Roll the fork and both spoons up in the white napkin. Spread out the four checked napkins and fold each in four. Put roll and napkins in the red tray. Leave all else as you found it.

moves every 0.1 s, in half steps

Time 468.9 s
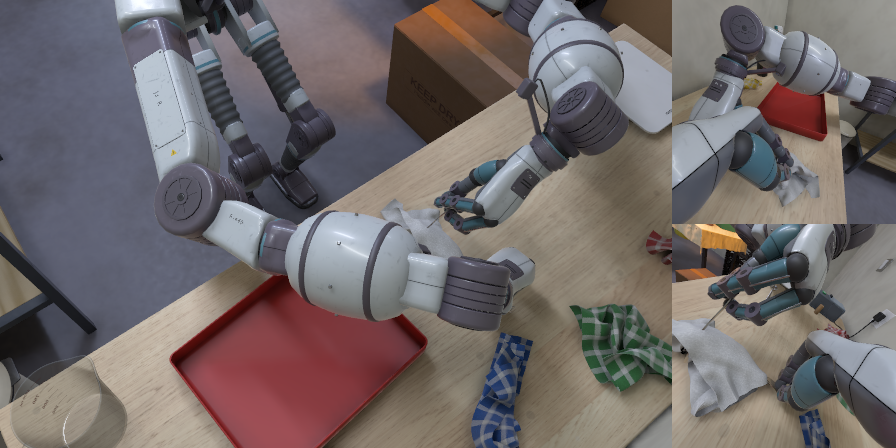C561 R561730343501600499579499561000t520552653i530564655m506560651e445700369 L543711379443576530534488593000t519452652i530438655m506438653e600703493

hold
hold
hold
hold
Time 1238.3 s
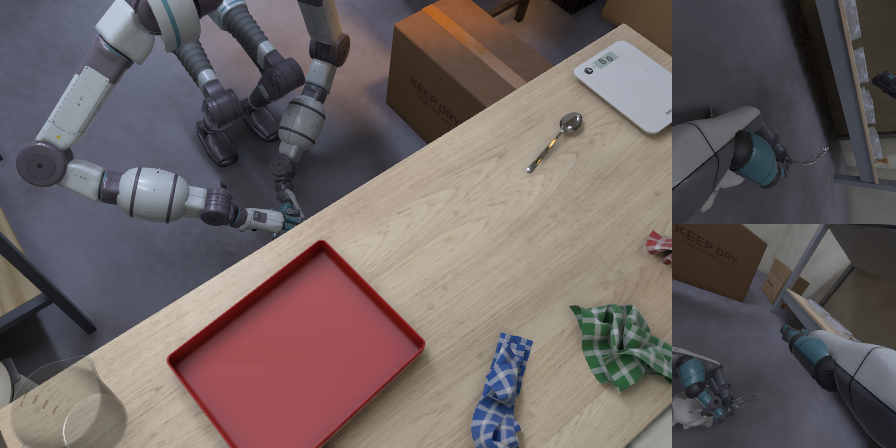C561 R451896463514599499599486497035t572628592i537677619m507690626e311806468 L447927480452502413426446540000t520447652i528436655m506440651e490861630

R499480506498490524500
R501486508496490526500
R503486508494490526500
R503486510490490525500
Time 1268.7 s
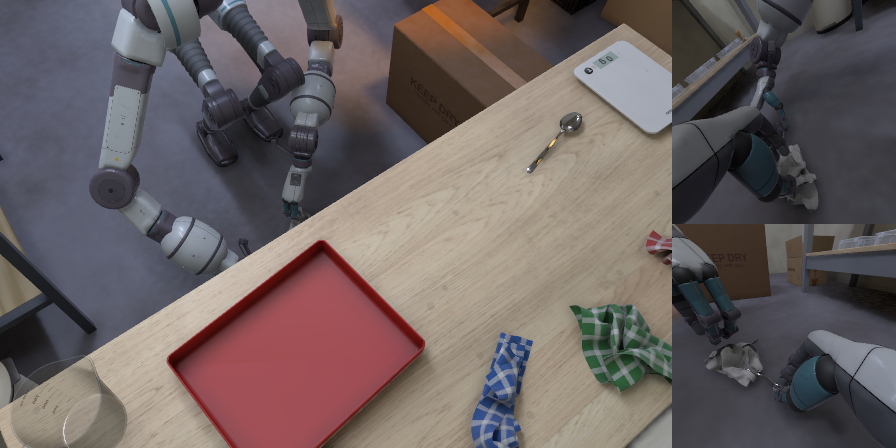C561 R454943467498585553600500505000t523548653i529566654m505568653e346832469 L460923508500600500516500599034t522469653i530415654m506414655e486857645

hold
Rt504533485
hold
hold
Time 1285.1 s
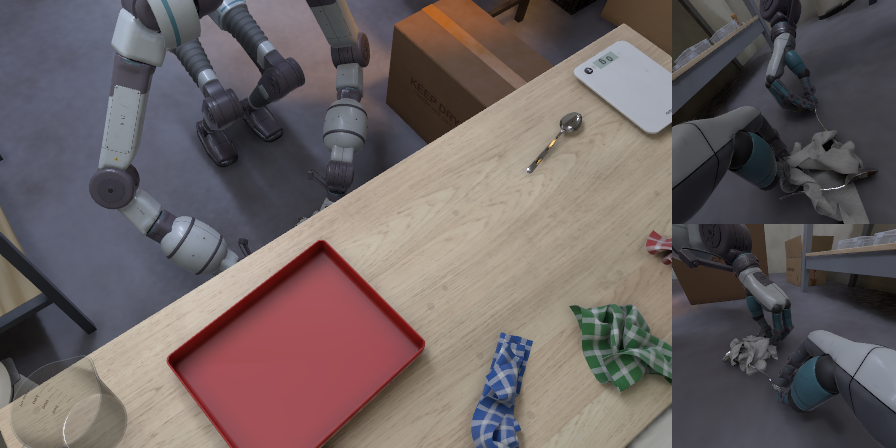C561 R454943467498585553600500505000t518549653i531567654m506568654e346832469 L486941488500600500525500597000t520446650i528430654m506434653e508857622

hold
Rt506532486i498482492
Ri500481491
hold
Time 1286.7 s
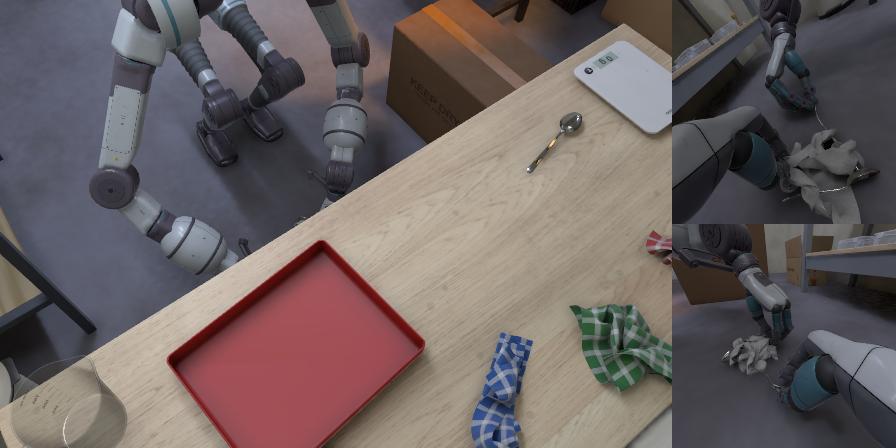C561 R454943467498585553600500505000t520549653i531566654m506568654e346832469 L486941488500600500525500597000t520446650i528430654m506434653e508857622

Rt506533486i498482492
hold
hold
Ri500481491
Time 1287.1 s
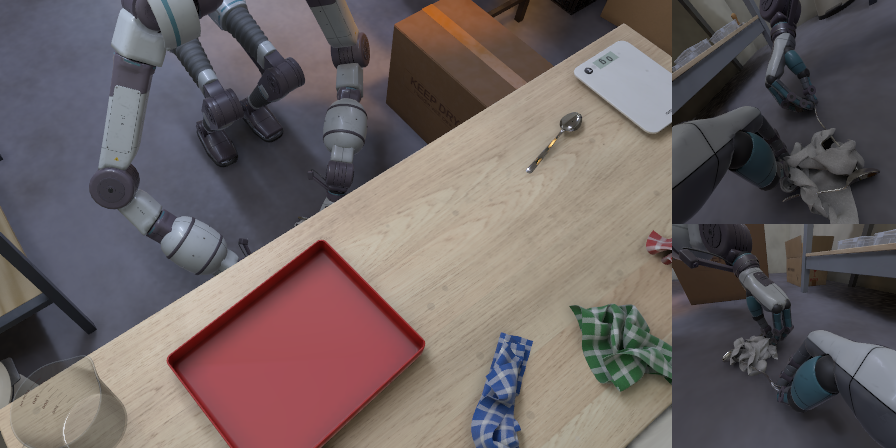C561 R454943467498585553600500505000t519549653i528566654m506568654e346832469 L486941488500600500525500597000t520446650i528430654m506434653e508857622

hold
hold
hold
hold
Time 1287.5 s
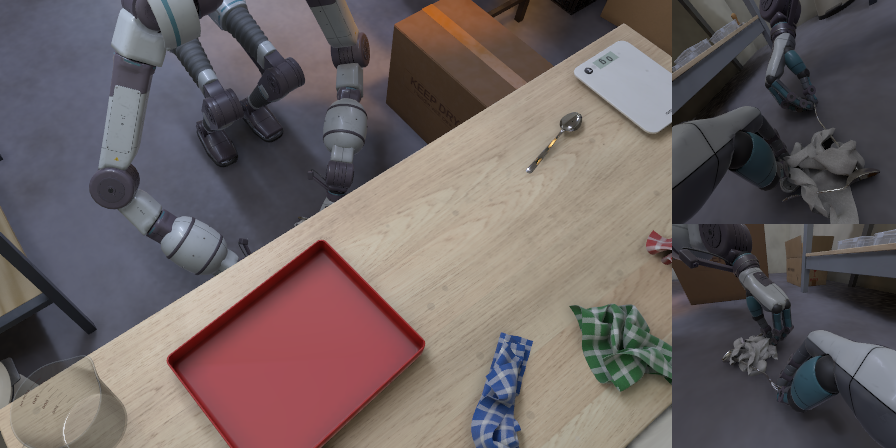C561 R454943467498585553600500505000t520549653i529566654m506568654e346832469 L486941488500600500525500597000t520446650i528430654m506434653e508857622

hold
hold
hold
hold
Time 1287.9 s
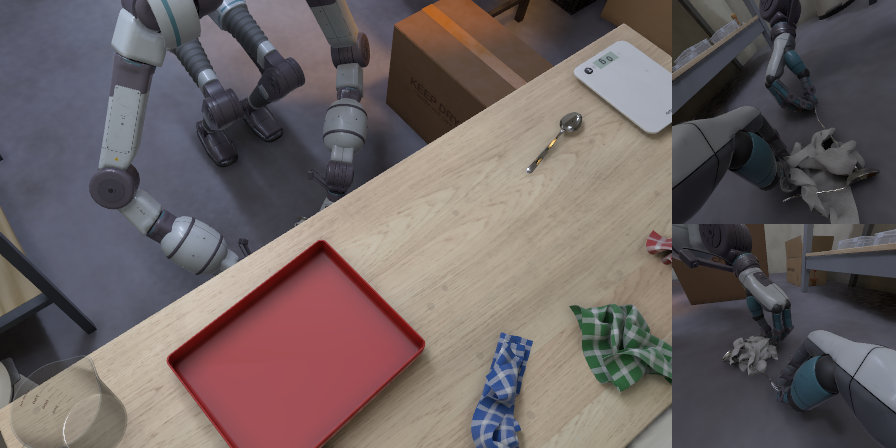C561 R454943467498585553600500505000t520549653i529566654m506568654e346832469 L486941488500600500525500597000t520446650i528430654m506434653e508857622

hold
hold
hold
hold
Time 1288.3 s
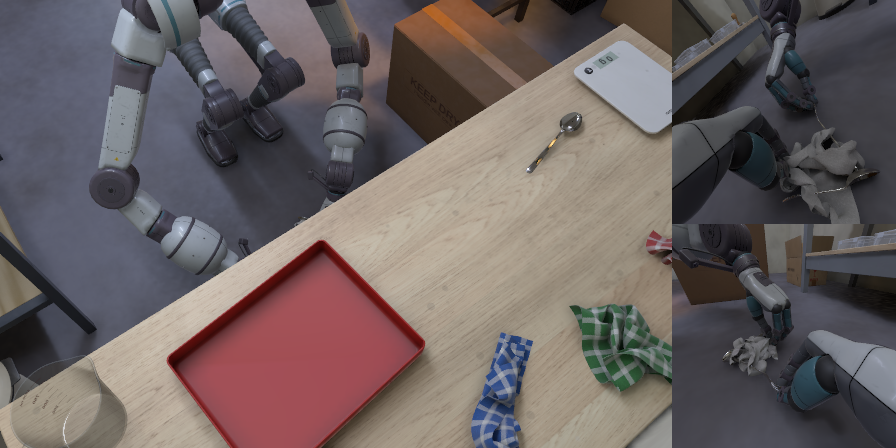C561 R454943467498585553600500505000t520549653i529566654m506568654e346832469 L486941488500600500525500597000t520446650i528430654m506434653e508857622

hold
hold
hold
Lt505477490i501521491
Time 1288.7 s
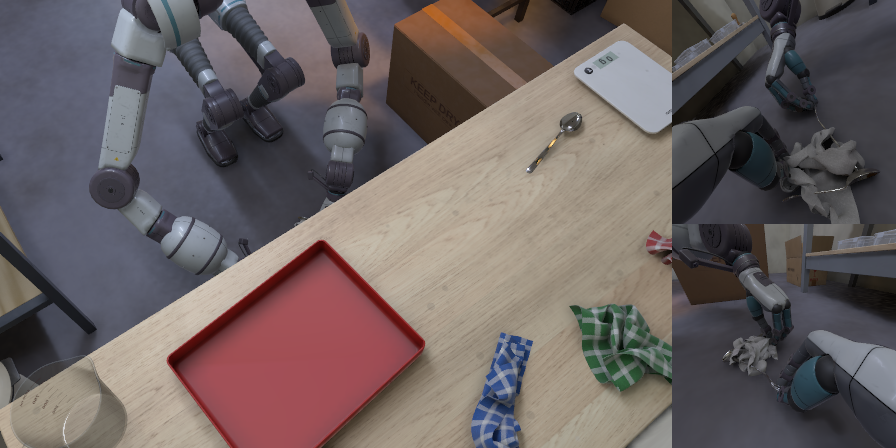C561 R454943467498585553600500505000t520549653i529566654m506568654e346832469 L486941488500600500525500597000t520446650i528430654m506434653e508857622

Lt504489496i501512495m500501499
Rt507532486 Lt502508501i501498499m500491501
Lt501519503i499489500m500486501
Lt501521503i500488500m500486501
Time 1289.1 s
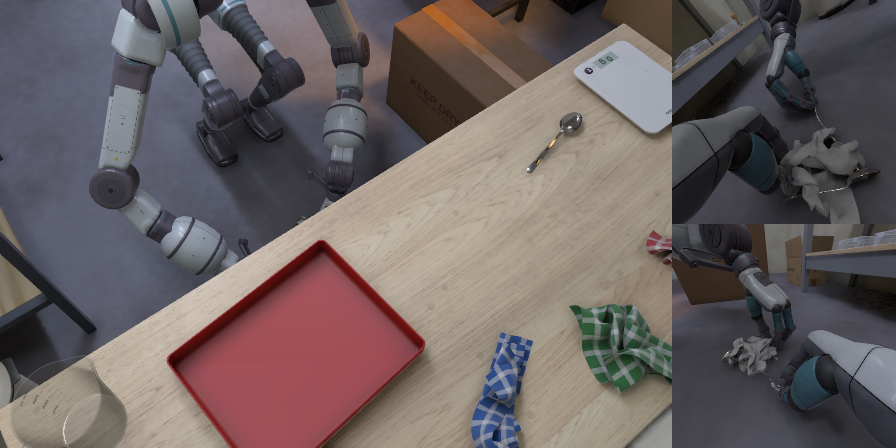C561 R454943467498585553600500505000t520549653i529566654m506568654e346832469 L486941488500600500525500597014t522458652i530424654m506423654e508857622

Lt500514502i500491501m500493501
Lt500504500i500497500
hold
Li500501500
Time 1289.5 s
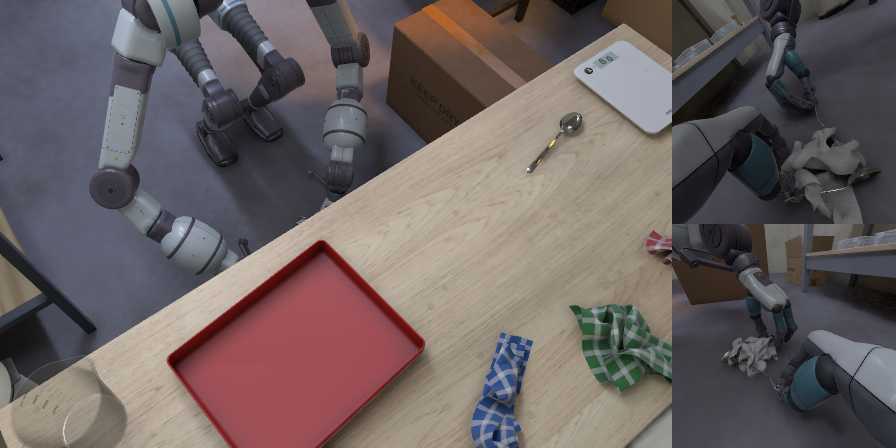C561 R454943467498585553600500505000t520549653i529566654m506568654e346832469 L486941488500600500525500597027t522465653i530418654m506418655e508857622

L498500500
L498500502
L496500502
hold
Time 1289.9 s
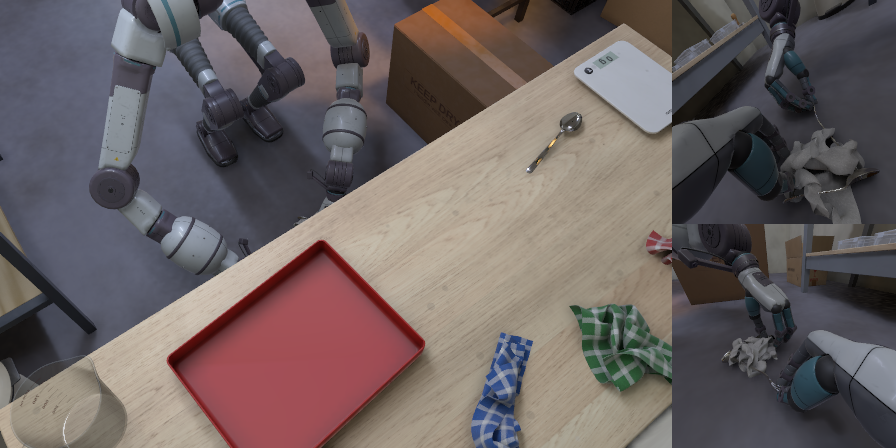C561 R454943467498585553600500505000t520549653i529566654m506568654e346832469 L486941488500600500525500597026t522466653i530419654m506418655e507857622

L498500500
hold
hold
hold
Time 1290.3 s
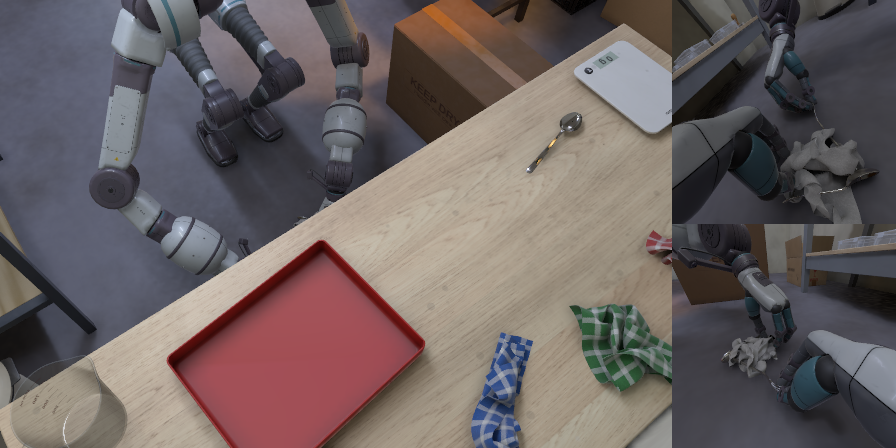C561 R454943467498585553600500505000t520549653i529566654m506568654e346832469 L485941488500600500525500597026t522466653i530419654m506418655e507857622

L500482502500498500500t500501500i500499500m500499500
L498464504500496500500
L497456506500496500500
L499460506500494500500
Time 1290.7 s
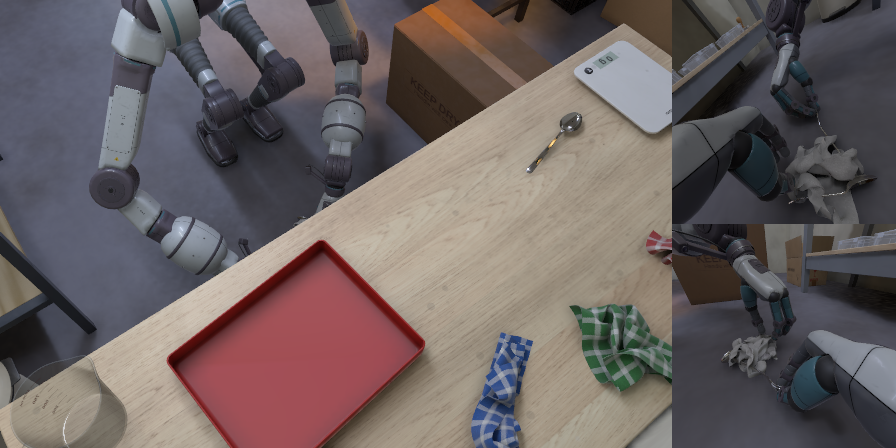C561 R454943467498585553600500505000t520549653i529566654m506568654e346832469 L485934489500600500522500598028t522466653i530418654m506418655e507857624

L499474512500492500500
L498486520500488500500
L501494530500484500500
L502496540500480500500
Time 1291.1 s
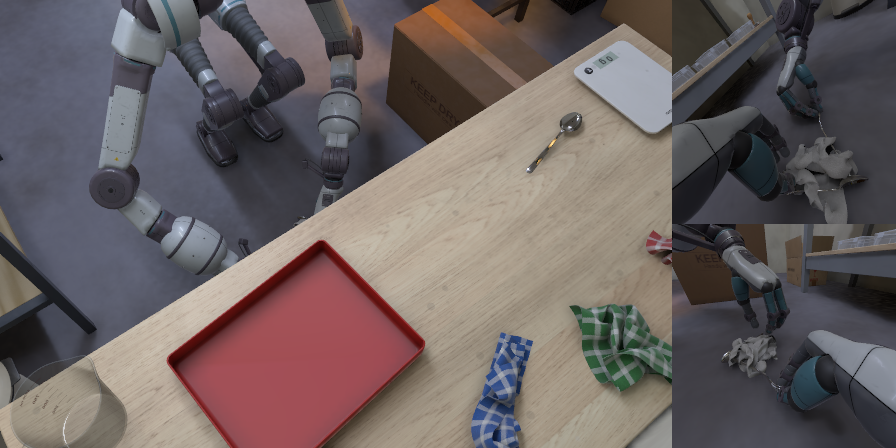C561 R454943467498585553600500505000t520549653i529566654m506568654e346832469 L485931494499600500512500599028t522466653i530418654m506418655e502857630

L502496546500478500500
L499496548500476500500
L498498546500474498500
L498502546500472498500
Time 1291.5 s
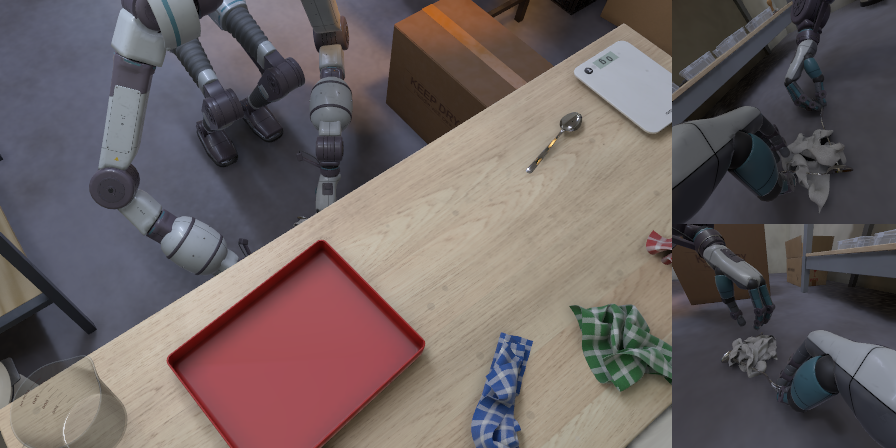C561 R454943467498585553600500505000t520549653i529566654m506568654e346832469 L486930502499600500497500600028t522466653i530418654m506418655e491857642

L494508544500470498500
L492510541500468498500
L488512537502470498500e411496528
L491512531502476498500e442494521
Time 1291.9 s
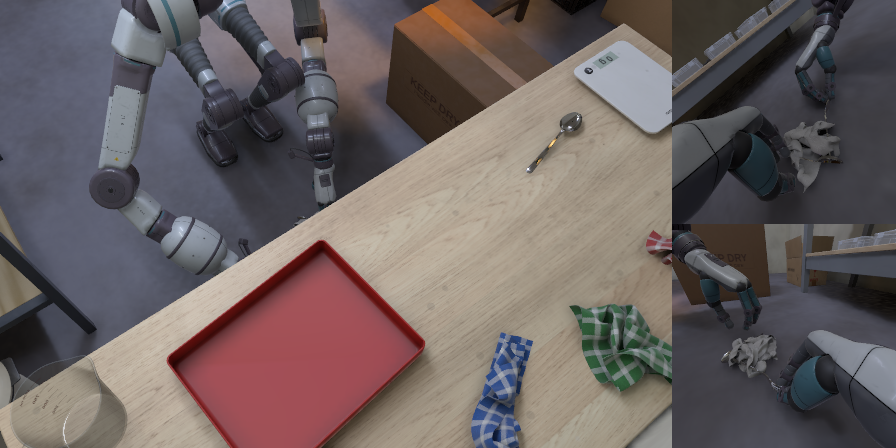C561 R454943467498585553600499505000t520549653i529566654m506568654e346832469 L484932512499600500473500596028t522466653i530418654m506418655e473856650

L494508518500486498500e473496511
hold
hold
hold
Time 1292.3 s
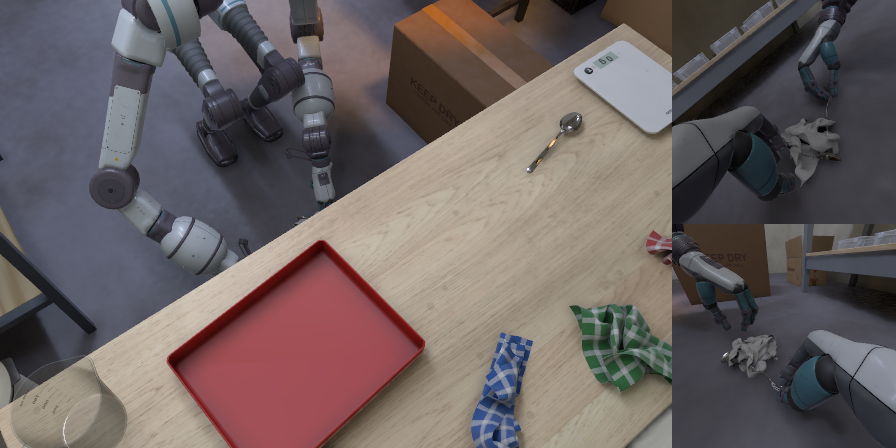C561 R454943467498585553600500505000t520549653i529566654m506568654e346832469 L484933513499600500469500595028t522467653i530418654m506418655e470856651

hold
hold
hold
Rt508532486
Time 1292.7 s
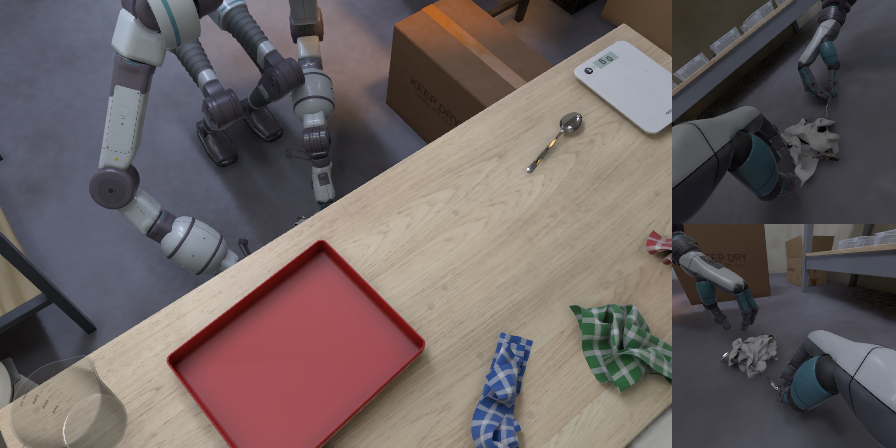C561 R454943467498585553600500505000t520549653i529566654m506568654e346832469 L484933513500600500469500595028t522467653i530418654m506418655e470856651

hold
hold
hold
hold
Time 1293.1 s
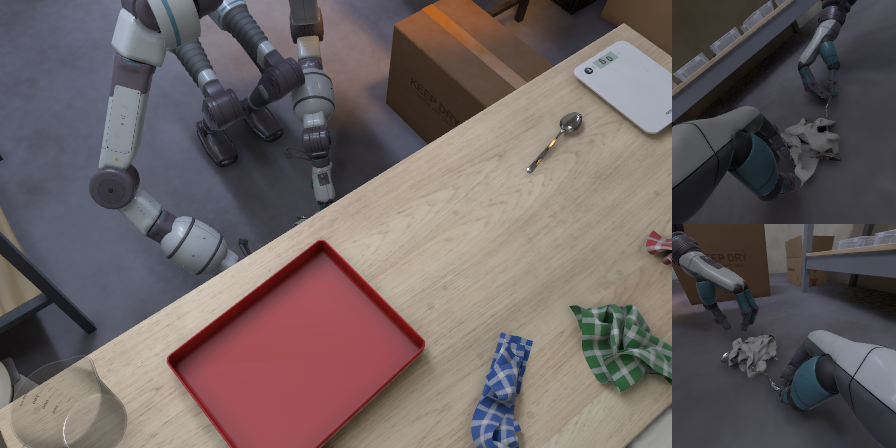C561 R454943467498585553600500505000t520549653i529566654m506568654e346832469 L484933513500600500469500595028t522467653i530418654m506418655e470856651

hold
hold
hold
Lt500501500i500499500m500499500
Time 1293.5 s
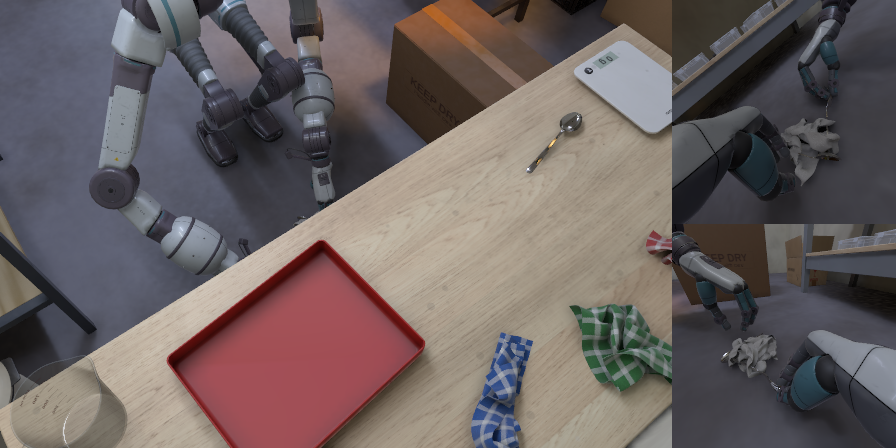C561 R454943467498585553600500505000t520549653i529566654m506568654e346832469 L484933513500600500469500595028t522467653i530418654m506418655e470856651

L498504500
L496508500
L496510502
L496512502
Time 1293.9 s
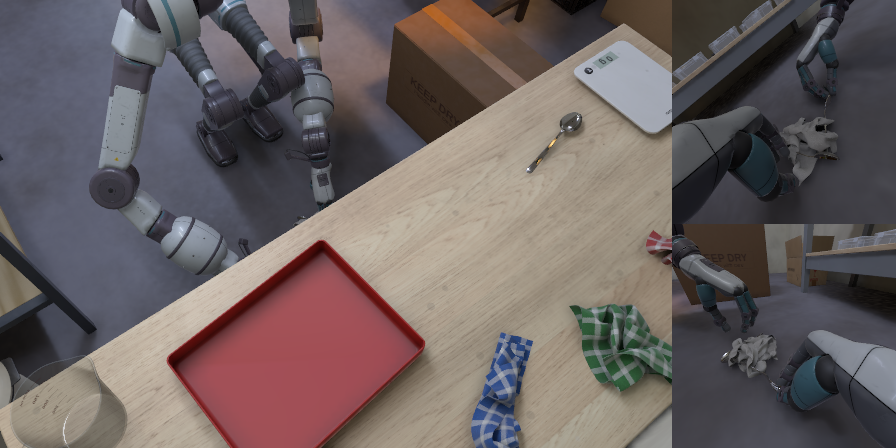C561 R454943467498585553600500505000t520549653i529566654m506568654e346832469 L483934513500600500469500595030t522467653i530417654m506417655e469856651

L494512501
L494512501
L496510502
L498510500
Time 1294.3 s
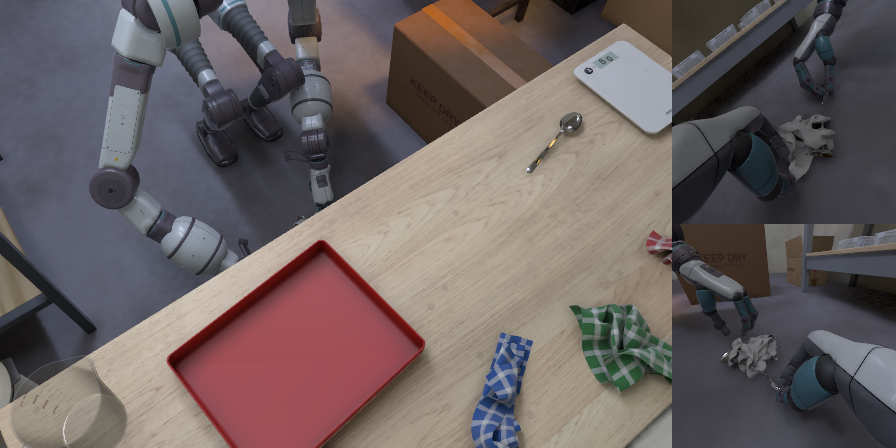C561 R454943467498585553600500505000t520549653i529566654m506568654e346832469 L482937514500600500469500595030t522467653i530417654m506417655e468856651

L496510500e504500498
L496512500e510500499
L496512502e512500499
L498512502
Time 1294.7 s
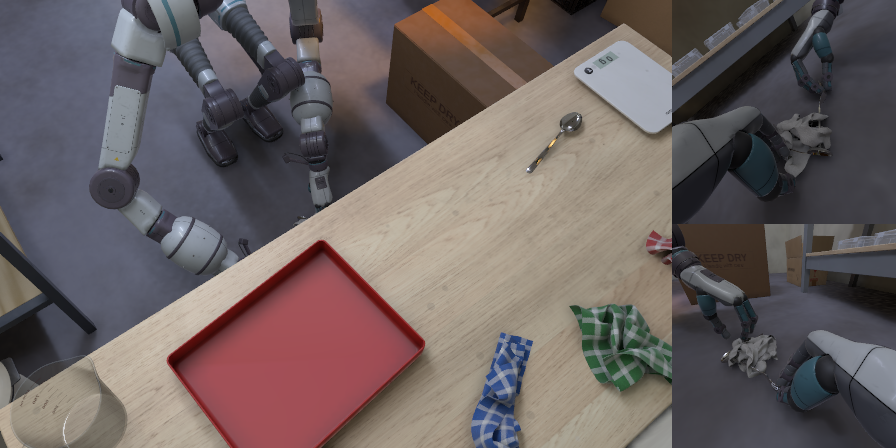C561 R454943467498585553600500505000t520549653i529566654m506568654e346832469 L481939514500600500469500595030t522467653i530417654m506417655e469856650

L500512500
L500512500
L500512500
L498512500
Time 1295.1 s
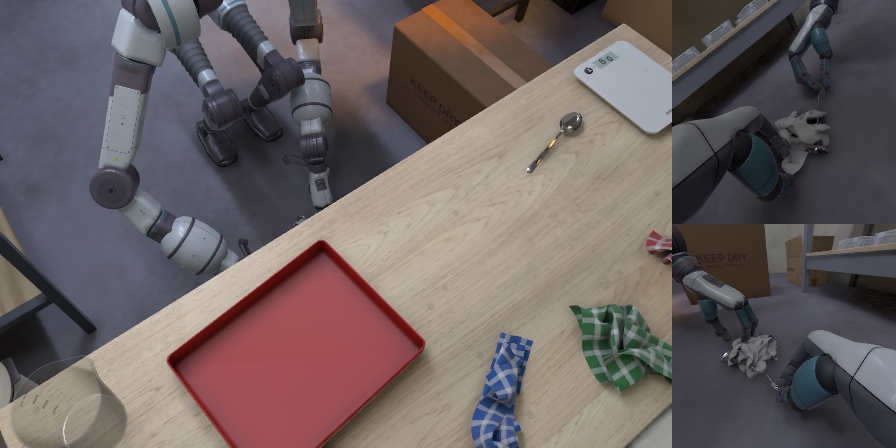C561 R454943467498585553600500505000t520549653i529566654m506568654e346832469 L481941514500600500469500595030t522467653i530417654m506417655e469856650

L498512500
L498510500
L500512500
L500512500
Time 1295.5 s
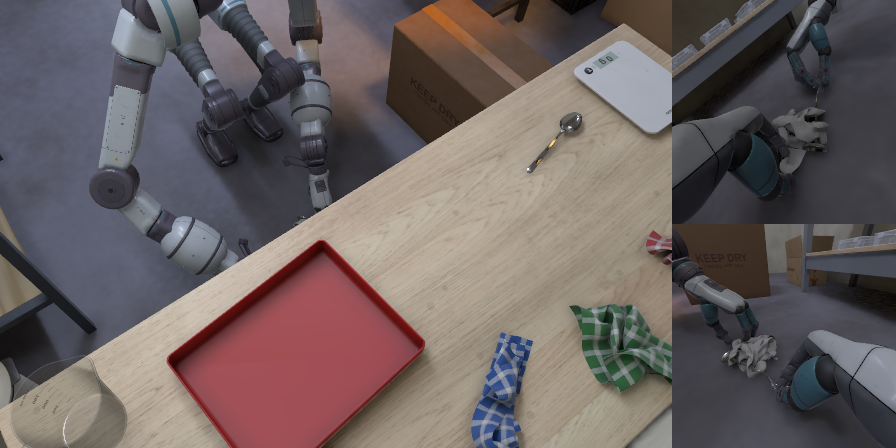C561 R454943467498585553600500505000t521549653i529567654m506568654e346832469 L481944514500600500469500595030t522467653i530418654m506417655e469857649

L500512500
L498512500
L498510500i500498501
L500500500
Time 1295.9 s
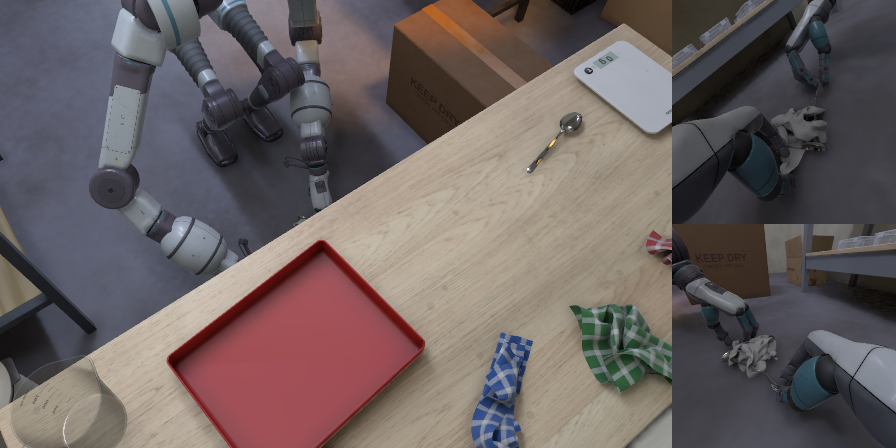C561 R453943467498585553600500505000t521549653i529567654m506568654e346832469 L481945513500600499469501595029t521467653i530419654m506417655e469857649

L500500502
R500500500 Li500497501
Li500497501
hold
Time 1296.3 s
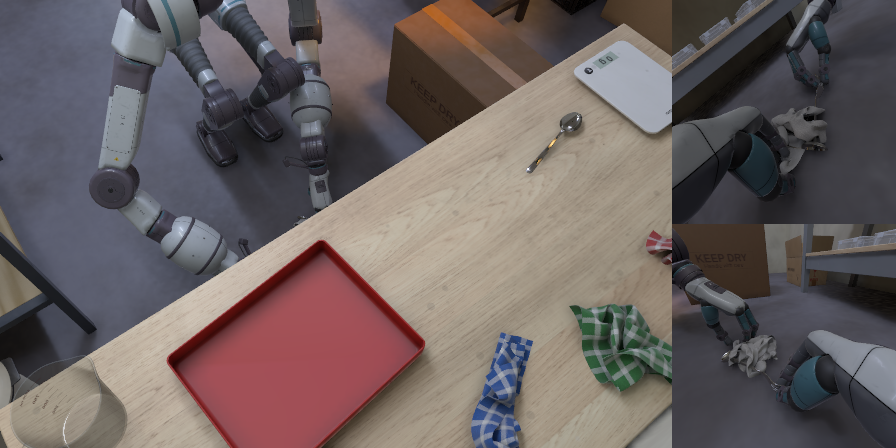C561 R453943467498585553600500505000t521549653i529567654m506568654e346832469 L481945514500600500469500595030t521467653i530418655m506417655e469857649

Li500497500
hold
Lt500498501i500503500m500503500
Lt500496500i500504500m500505500
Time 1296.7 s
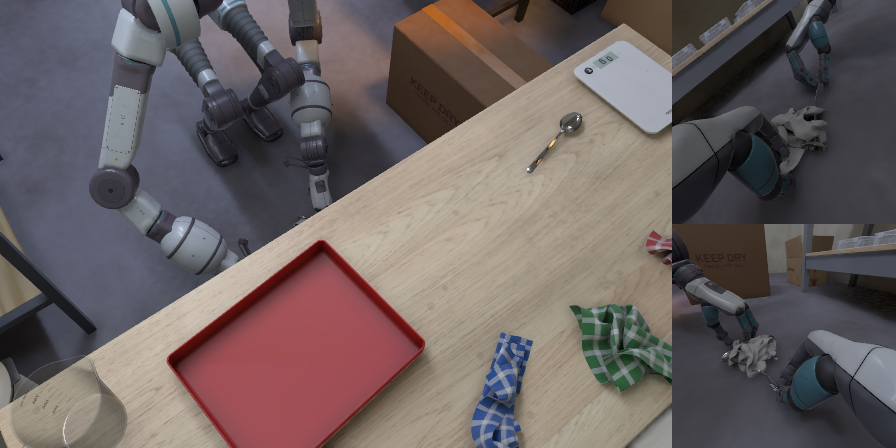C561 R453943467498585553600500505000t521549653i529567654m506568654e346832469 L481945514500600500469500595028t522467653i530418655m506418655e469857649

Lt500495500i500505500m500505500
Lt500495500i500506500m500506500
Lt500496500m500506500
Lt500496500i500506500m500506500
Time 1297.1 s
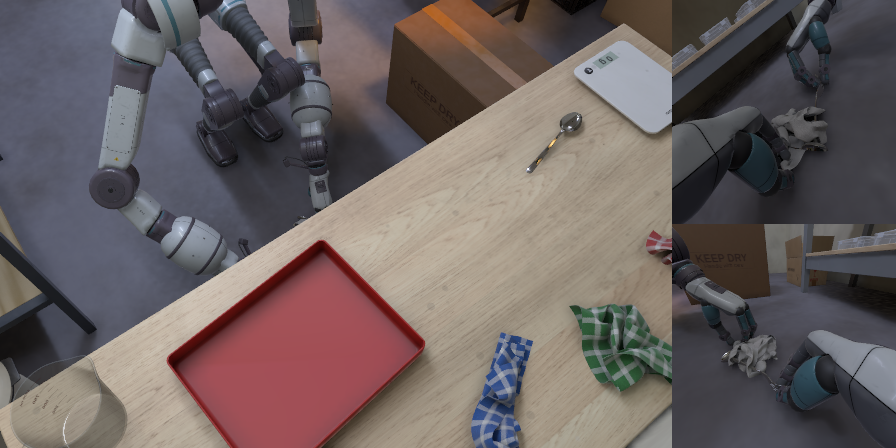C561 R453943467498585553600500505000t521549653i529567654m506568654e346832469 L481945513500600499469500595016t522461653i530423655m506426655e469857649

Lt500496500i500507500m500506500
Lt500496500i500507500m500506500
Lt500496500i500508499m500506500
Lt500495500i500509499m500506500
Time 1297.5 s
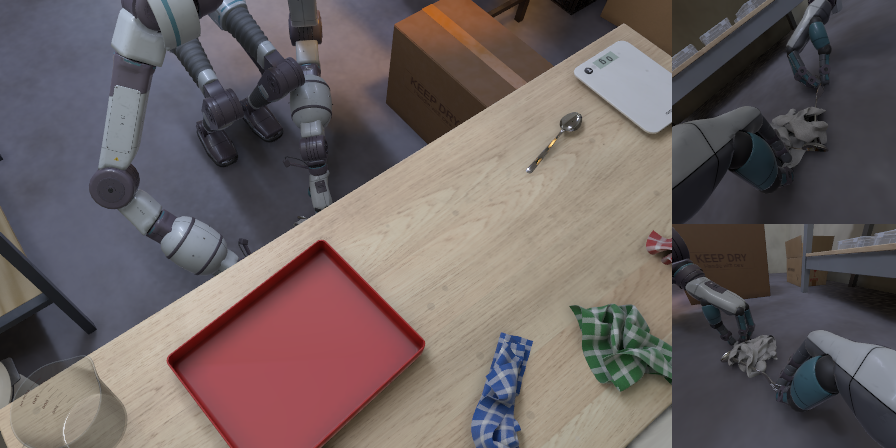C561 R453943467498585553600500505000t521549653i529567654m506568654e346832469 L481944513500600499469500595005t522457653i530430655m506433655e469857649

Lt500495500i500509499m500506500
Lt500495500i500508499m500506500
Lt500495500i500506499
L500504500t500493499i500503499m500502499
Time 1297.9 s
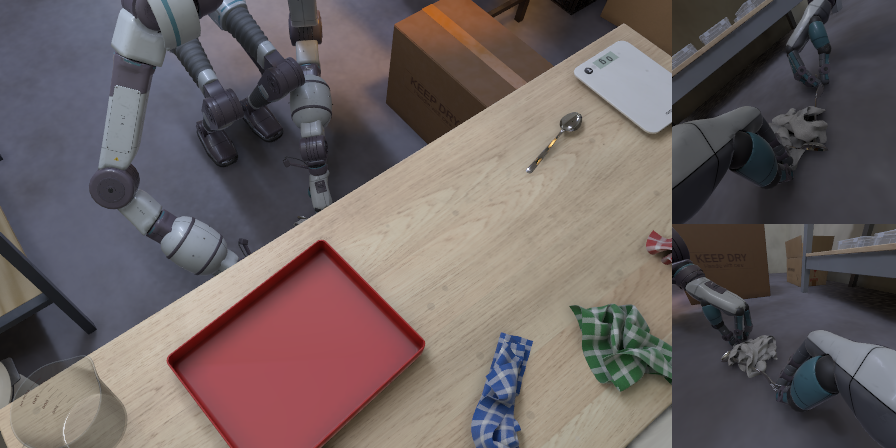C561 R453943467498585553600500505000t521549653i529567654m506568654e346832469 L481945514500600500469500595000t522454654i530435656m506440655e469857649

Lt501488496i500511496m500503498
Lt502475491i499519493m501507496
Lt504464484i498527488m501510494
Lt504464484i497527488
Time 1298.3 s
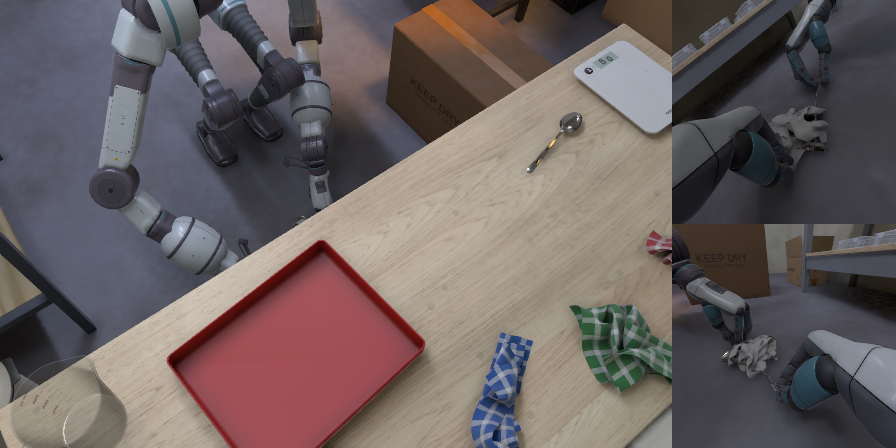C561 R453943467498585553600500505000t521549653i529567654m506568654e346832469 L481945514500600500469500595000t521453654i531435656m506445652e469857649

L498502502
hold
hold
Rt506531486i500480491 L500504500
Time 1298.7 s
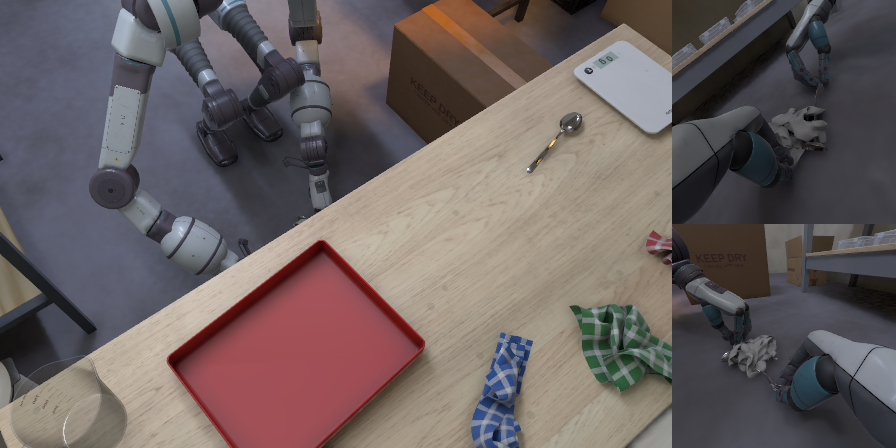C561 R453943467498585553600500505000t521549653i529567654m506568654e346832469 L481945514500600500469500595000t521453654i531436656m506446651e469857649

hold
hold
Ri496483492
hold
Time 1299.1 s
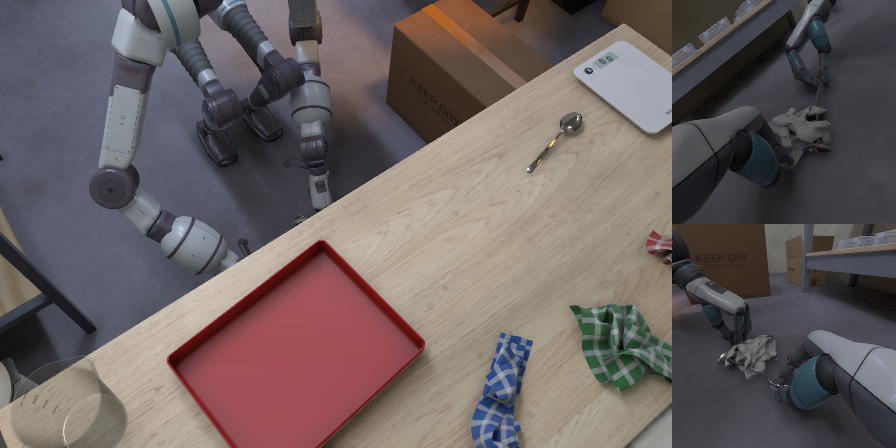C561 R453943467498585553600500505000t523549653i533566654m506568654e346832469 L481945514500600500469500595000t521453654i531436655m506446651e469857649

L500502500
Rt503531486i498481491
hold
L500504500
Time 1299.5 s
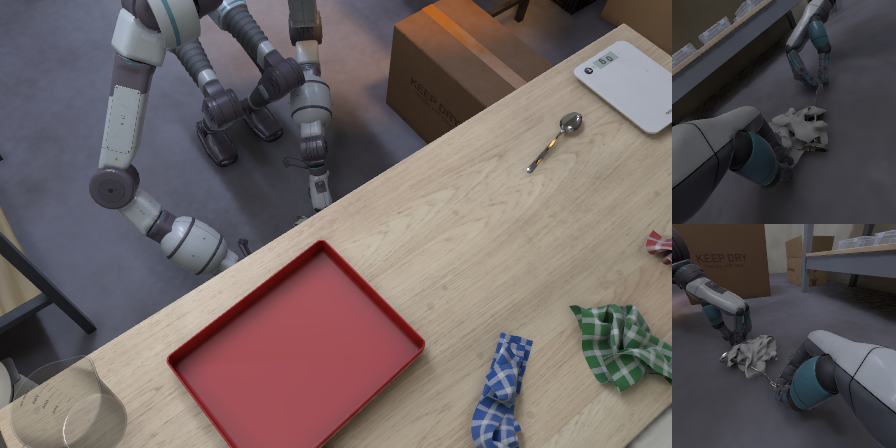C561 R454943467498585553600500505000t523549653i530566654m505568654e346832469 L481945514500600500469500595000t521453654i531436655m506446651e469857649

hold
hold
hold
L502500500500502500500
